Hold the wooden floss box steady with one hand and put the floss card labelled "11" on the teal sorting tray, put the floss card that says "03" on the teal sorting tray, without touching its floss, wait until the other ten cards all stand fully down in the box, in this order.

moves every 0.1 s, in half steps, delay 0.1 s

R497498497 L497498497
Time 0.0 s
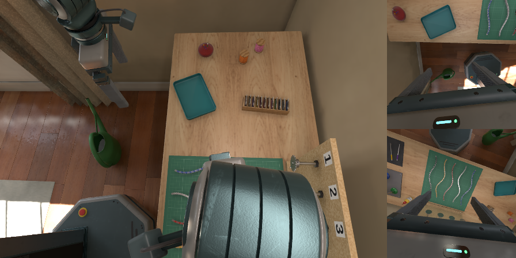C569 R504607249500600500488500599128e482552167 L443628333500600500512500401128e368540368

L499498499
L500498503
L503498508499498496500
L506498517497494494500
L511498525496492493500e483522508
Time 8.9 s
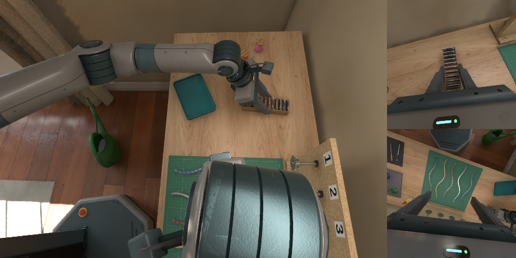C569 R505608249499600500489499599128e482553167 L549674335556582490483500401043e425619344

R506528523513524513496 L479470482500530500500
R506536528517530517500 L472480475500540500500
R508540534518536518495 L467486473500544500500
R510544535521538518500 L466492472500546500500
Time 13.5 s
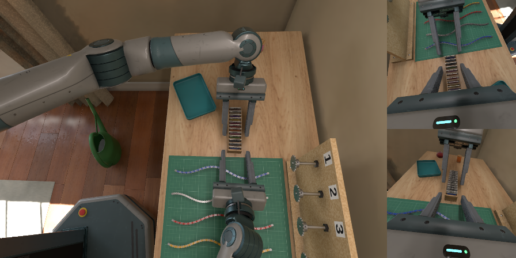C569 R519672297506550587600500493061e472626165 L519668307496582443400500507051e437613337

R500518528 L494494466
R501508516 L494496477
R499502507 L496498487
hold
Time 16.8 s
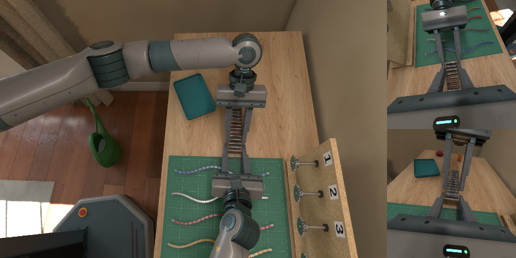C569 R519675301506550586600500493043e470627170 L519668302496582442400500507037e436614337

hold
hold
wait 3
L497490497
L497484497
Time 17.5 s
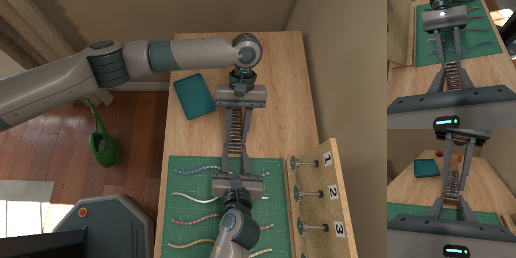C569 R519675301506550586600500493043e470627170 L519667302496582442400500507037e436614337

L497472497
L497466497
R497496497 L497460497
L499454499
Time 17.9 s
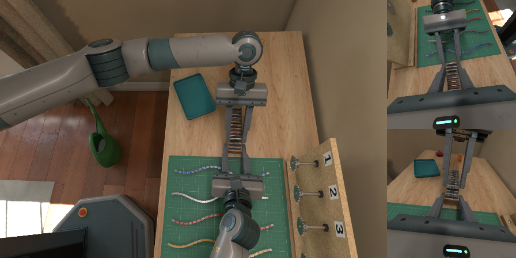C569 R519674301506550586600500493043e470627170 L519664302496582443400500507037e436613337

L499446499
L497438500503500500500
L489436511510496501500
L476442527520494503500
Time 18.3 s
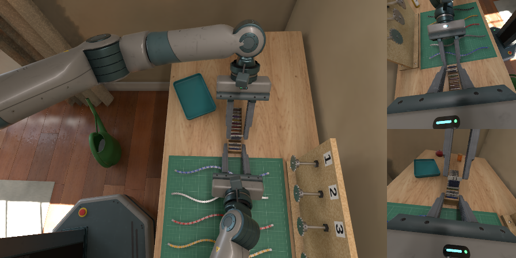C569 R519675301506550586600500493043e470627170 L519656302496582443400500507037e437610339

L465462544533490504500e480464534
L458486554540488506500
L455504559542486506500
L455508562544486507500
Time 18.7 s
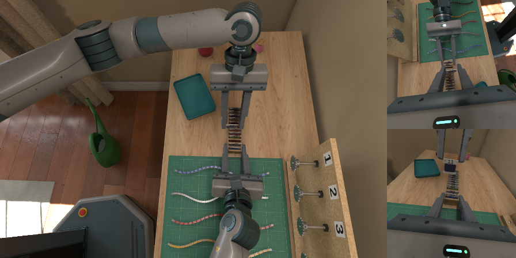C569 R519674301506550586600500493043e470627170 L514649309497590456400497502037e433604344

L453510564544486507500
L453510564544488507500
L453510566545488506500
L453510564545486506500
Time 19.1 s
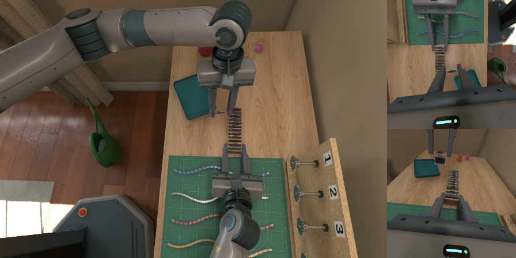C569 R519674301506550586600500493043e470627170 L506652321495598483401494491037e426601351

L455508565545486506500e486476517
L453508564544486507500e489468517
L455508565544486507500e489462517
L453510566544486507500e493468513
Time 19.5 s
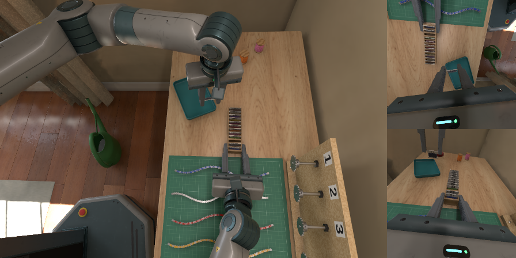C569 R519674301506550586600500493043e470627170 L498654332492599509402494481037e423596354

L453510566547486507500e497468508
L453512566547486507500e500470506
L455522562545486506500e503472503
L458534559542486506500e510488496
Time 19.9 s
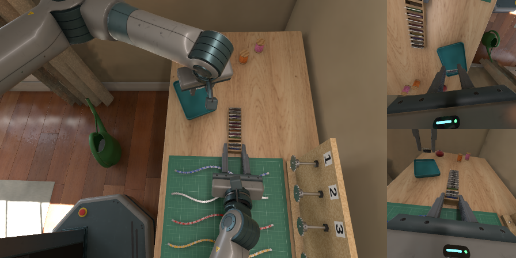C569 R519674301506550586600500493043e470627170 L492656342487594531404495473037e422592356

L469552542535490504500e514510489
L482562524527492504500e523524480
L490558510517496503500e520532480
L496544501e516524484
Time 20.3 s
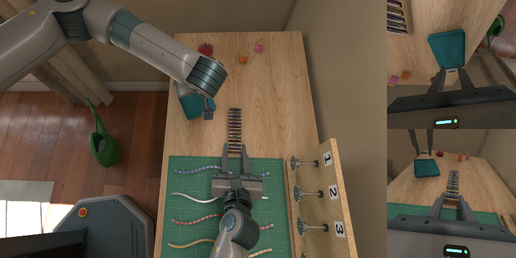C569 R519674301506550586600500493043e470627170 L486665351481584550406499465037e424593354

L497524500
L499510499501500499500
L499500499
hold
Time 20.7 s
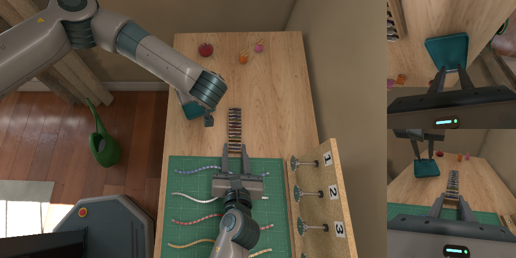C569 R519674301506550586600500493043e470627170 L486670351480583552406500465037e425594354

hold
hold
L497512497
L497526497
L497528497
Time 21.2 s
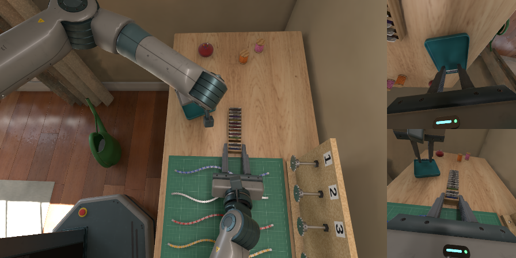C569 R519674300506550586600500493043e470627170 L486672351480583552406500465037e425595353

L499520499
hold
L499502499500500500510
hold
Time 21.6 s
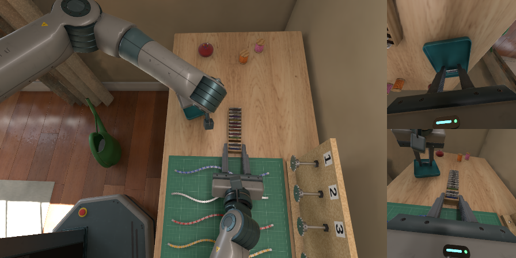C569 R519674301506550586600500493043e470627170 L486675351480583552406500465042e425597353

hold
hold
hold
hold
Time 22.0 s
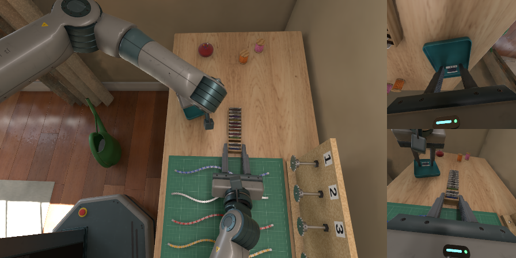C569 R519674301506550586600500493043e470627170 L486675351480583552406500465047e425597353

L497478497
L499456496
L503428494496500499500
L508416489490502499500
L520422477479506496500
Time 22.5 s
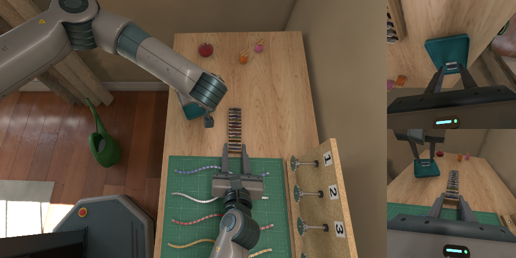C569 R519674301506550586600500493043e470627170 L486668351481584551406500465047e424593354

L531442466467510496503
L538464459459514496500
L542480458456514496500
L542488455455514494500
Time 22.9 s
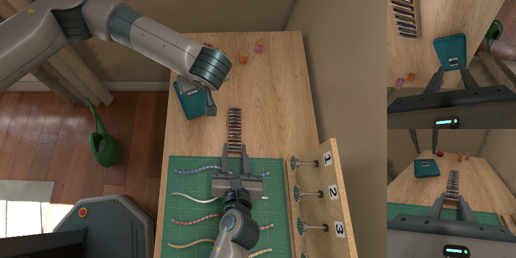C569 R519674300506550586600500493043e470627170 L491659346485592536404496471050e423589355

L544492456456514493500
L542492455455514492500
L542492455455514492503
L544492456455514492500e511502492
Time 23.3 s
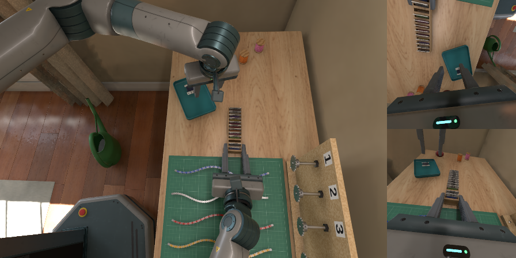C569 R519674301506550586600500493043e470627170 L499658339491599511402493481052e423590355

L544492456455514492500e518504487
L544492456456514493500e521512482
L542492458456514493500e527522476
L541494459456514493500e530520473
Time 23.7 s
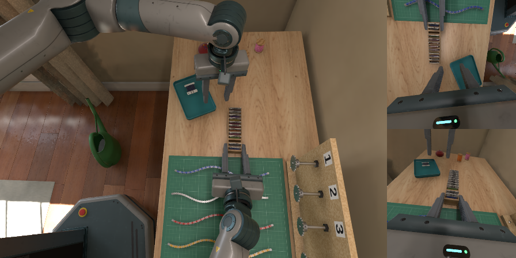C569 R519674301506550586600500493043e470627170 L506657333494599489401493489053e425590354

L541494459453514493503e537522466
L542494458453514493500
L542496458456512493500
L538512462459512493500
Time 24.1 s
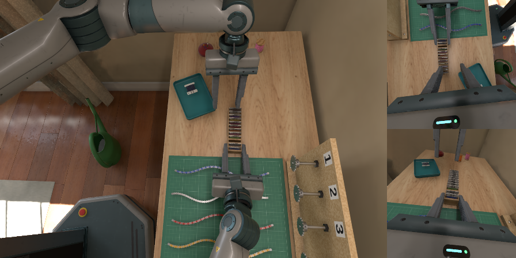C569 R519674301506550586600500493043e470627170 L514656326496593463400495500056e431594349

L533530467466510494495
L521548476476508496500
L508554486
L500546494
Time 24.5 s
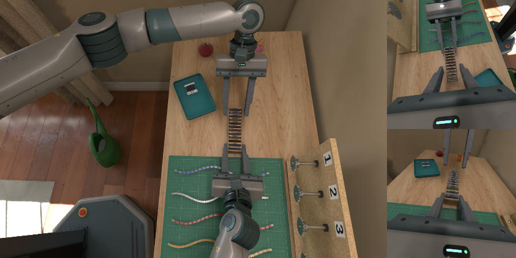C569 R519675301506550586600500493043e470627170 L520660321496583444400499507051e439599340

L497530497
L496514499
hold
hold
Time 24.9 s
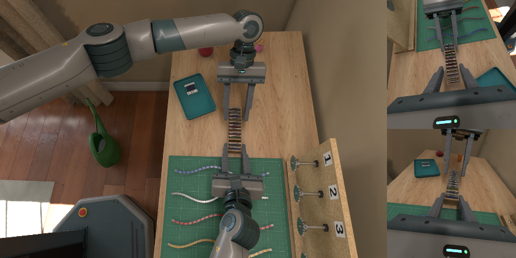C569 R519674301506550586600500493043e470627170 L520667320496582443400500507051e441602337

hold
hold
L497496497500498500482
hold
hold
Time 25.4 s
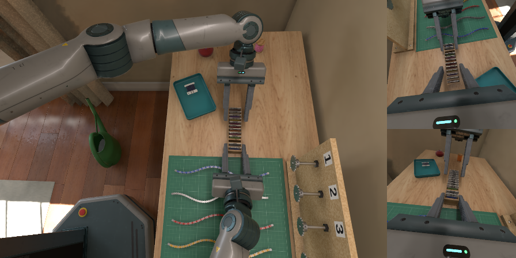C569 R519674300506550586600500493043e470627170 L520668320496582443400500507051e440602337

hold
hold
hold
L497498497501500499493
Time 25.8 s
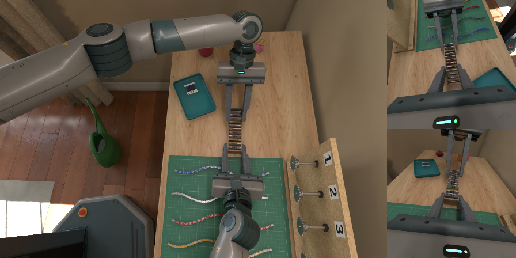C569 R519675301506550586600500493043e470627170 L520668320496582443400500506037e440602338

hold
hold
hold
L496490496
L496482496
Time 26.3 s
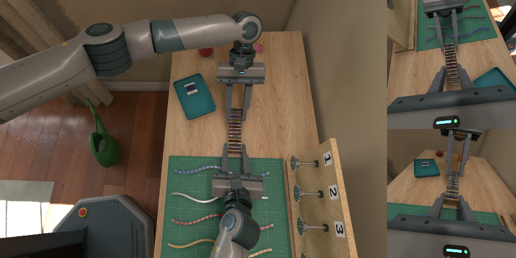C569 R519675301506550586600500492043e470627170 L521668320496582443400500507037e440602338

L496472496
L497464497
L497458497
L497454497
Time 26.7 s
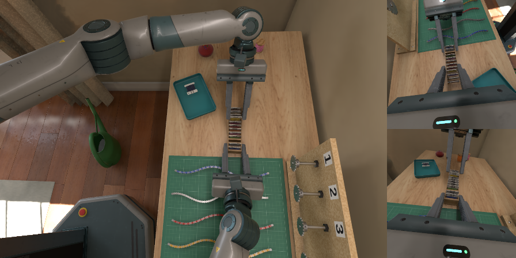C569 R519674301506550586600500493043e470627170 L521663320497582443400500506037e439600339

L497446497
L494438497501500501500
L486438503510498501500e492464520
L476444507521494504500
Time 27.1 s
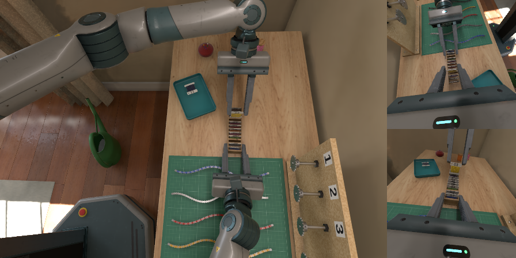C569 R519675301506550586600500493043e470627170 L520654321496583444400500506037e438596342

L466464514533490504500
L460486517538488504500
L458502520542486506500
L458508520542486506500
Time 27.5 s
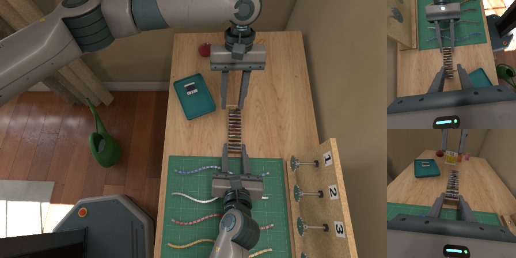C569 R519674301506550586600500493043e470627170 L515650323497592460400497500037e432592348

L459508521544486507500
L459508521544488507500
L459510521544488507500
L459510521544486507500
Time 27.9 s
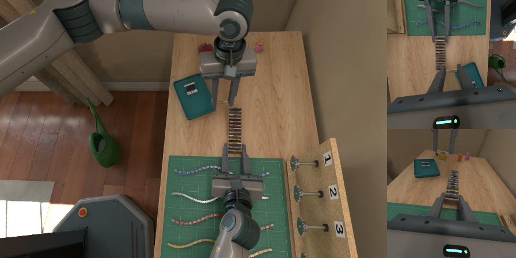C569 R519674301506550586600500493043e470627170 L508652327495599484401494491037e428589352

L458510523544486507500
L458508523544486507500
L458508523545486506500
L458510523545486506500e511496492
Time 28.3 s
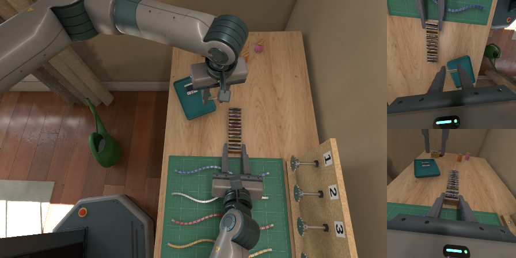C569 R519674301506550586600500493043e470627170 L501654332491599512402494480037e427588353

L458514523544486507500e520496486
L459518524544486507500
L460526523544486507500e527502479
L465534521544488507500e531502475
